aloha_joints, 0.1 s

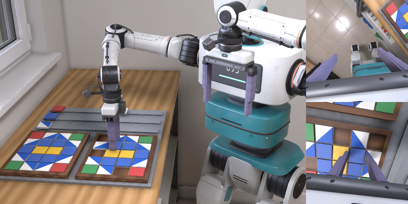R joints 110 70 -115 119 92 -81 101, 385 -323 43, 0 0 -100, -80 -59 0, 55. L joints 129 29 -86 113 -49 97 -92, 295 79 283, 0 0 -100, 0 -100 0, 128. Torso joints 351. Base. Camera 1230 681 787, -66 -63 -41, -68 73 -2
[2.254, 0.510, -1.502, 1.970, -0.859, 1.687, -1.614, 1.00, 1.913, 1.222, -2.015, 2.076, 1.613, -1.411, 1.761, 0.43, 0.351, 0.000, 0.000, 0.000]

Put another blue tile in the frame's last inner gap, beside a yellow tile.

[2.255, 0.510, -1.502, 1.970, -0.859, 1.687, -1.614, 1.00, 1.914, 1.222, -2.014, 2.076, 1.613, -1.411, 1.761, 0.49, 0.351, 0.000, 0.000, 0.000]
